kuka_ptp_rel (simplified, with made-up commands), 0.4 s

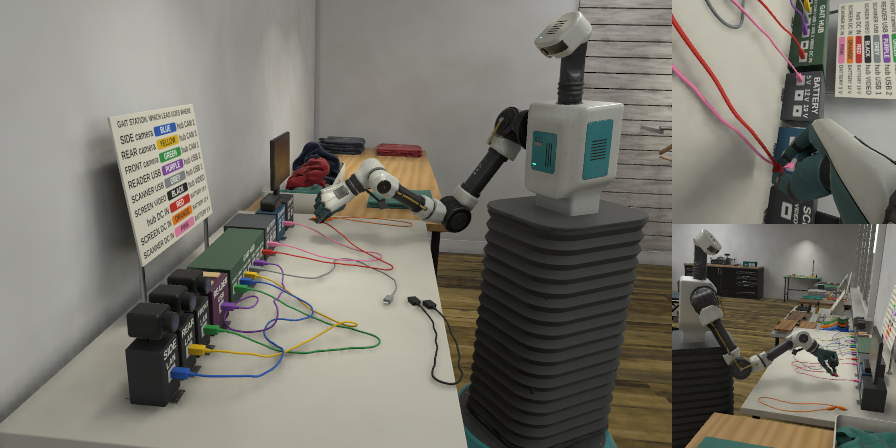R joints 25 16 100 -1 -69 -37, 585 -395 867, 26 -62 -74, 92 40 -1, 0, tips 15 36 124, 16 57 126, 6 44 68, -10 40 60, -21 40 54. Torso joints 283. Base. Camera 1192 1078 1325, -39 -88 -28, -92 40 2

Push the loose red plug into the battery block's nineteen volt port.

PTP_REL {A1 10.90, A2 -1.74, A3 -13.26, A4 22.11, A5 3.30, A6 -27.32}
GRIP(0.1)
SET_thumb({thumb_x 2.7, thumb_y 11.8, thumb_z -6.9})
SET_index({index_x 3.5, index_y -11.2, index_z -7.6})
SET_middle({middle_x 1.0, middle_y 0.1, middle_z -3.4})
SET_ring({ring_x 0.1, ring_y 0.9, ring_z -1.3})
SET_little({little_x -0.2, little_y 0.8, little_z -1.0})
